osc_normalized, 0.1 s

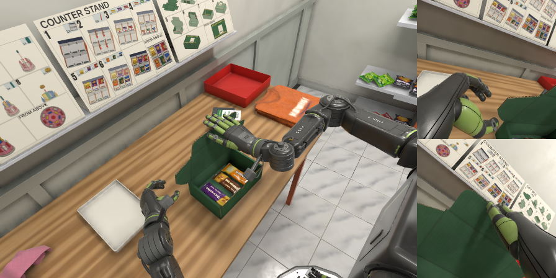R 565 11 230, 64 -1 -77, 77 0 64, 30, tips 55 104 74, 27 144 97, 4 154 102, -18 146 97, -40 124 83. L 598 229 184, 25 -81 -52, -97 -23 -11, 40, tips 15 -19 124, 24 -74 125, 6 -74 125, -10 -40 66, -21 -39 59. Base. Camera 182 427 816, 53 -49 -70, -72 -69 -6

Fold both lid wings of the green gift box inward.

[-0.027, 0.001, -0.035, 0.003, -0.026, 0.000, 0.38, 0.000, 0.000, 0.000, 0.000, 0.000, 0.000, 0.000, 0.000, 0.000, -0.001, 0.006, -0.011, 0.000, 0.000, 0.000, 0.055, 0.012, 0.009, -0.070, 0.032, 0.096, 0.17, 0.000, 0.000, 0.000, 0.000, 0.000, 0.000, 0.000, 0.000, 0.000, 0.000, 0.000, 0.000, 0.000, 0.000, 0.000, 0.000, 0.000, 0.000]
